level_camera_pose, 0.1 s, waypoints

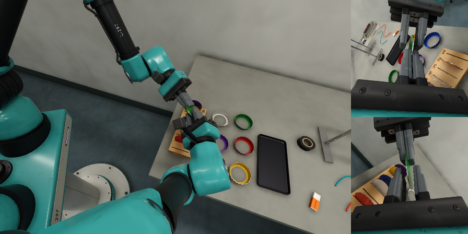R 85 421 282, -11 19 98, 61 -77 21, 17. L 67 417 323, 59 25 -76, -60 77 -22, 0. Camera 616, 5 84 55, 100 -6 0
R521605320489519598561423521017 L517604331559525424440577478000

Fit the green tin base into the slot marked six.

R521605320489519598561424522045 L517604331559525424440577479000
